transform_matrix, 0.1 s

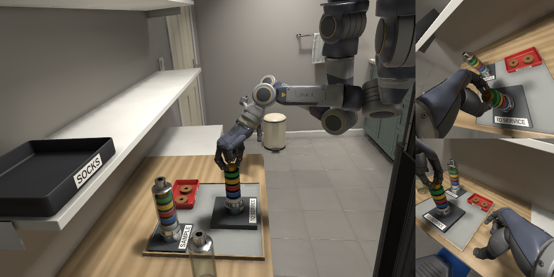R 378 -265 179, -8 42 -91, 98 20 0, 45, tips 15 6 125, 15 87 125, 6 44 74, -10 40 66, -21 39 59. L 429 -25 205, 0 -1 -100, -92 -40 1, 23, tips 16 -27 124, 24 -65 125, 6 -66 125, -10 -42 57, -22 -41 52. Base. Camera 346 735 632, 18 -90 -40, -98 -15 -10
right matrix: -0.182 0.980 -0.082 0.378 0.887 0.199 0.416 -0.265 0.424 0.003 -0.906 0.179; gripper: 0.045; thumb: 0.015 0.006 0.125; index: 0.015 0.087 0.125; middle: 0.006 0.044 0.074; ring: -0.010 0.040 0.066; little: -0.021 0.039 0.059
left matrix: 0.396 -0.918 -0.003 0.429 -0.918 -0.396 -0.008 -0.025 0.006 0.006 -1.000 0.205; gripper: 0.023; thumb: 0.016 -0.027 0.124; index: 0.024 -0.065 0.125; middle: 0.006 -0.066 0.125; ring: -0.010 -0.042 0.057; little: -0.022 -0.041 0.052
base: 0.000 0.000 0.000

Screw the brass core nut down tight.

right matrix: -0.182 0.980 -0.081 0.378 0.887 0.199 0.416 -0.266 0.424 0.003 -0.906 0.180; gripper: 0.044; thumb: 0.016 0.005 0.124
left matrix: 0.002 -1.000 -0.003 0.429 -1.000 -0.002 -0.006 -0.024 0.006 0.003 -1.000 0.204; gripper: 0.008; thumb: 0.017 -0.049 0.117; index: 0.022 -0.053 0.122; middle: 0.006 -0.056 0.121; little: -0.021 -0.041 0.051
